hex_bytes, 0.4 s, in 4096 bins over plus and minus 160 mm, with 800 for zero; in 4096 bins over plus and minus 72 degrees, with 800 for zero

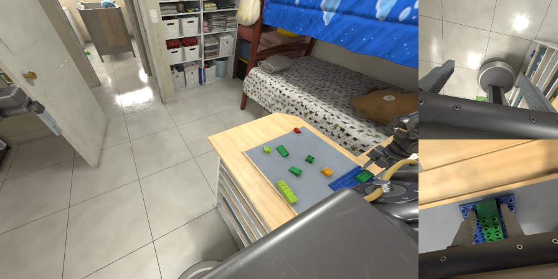R 724 618 394, 0 100 0, 45 0 -89, 41. L -469 293 294, 0 100 0, 90 0 44, 110. Base. Head -26 46. Camera 652, 0 72 70, 100 0 0

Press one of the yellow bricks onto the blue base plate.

7F17FE7407FC8007FB9FA800800800800800800000800800800800800
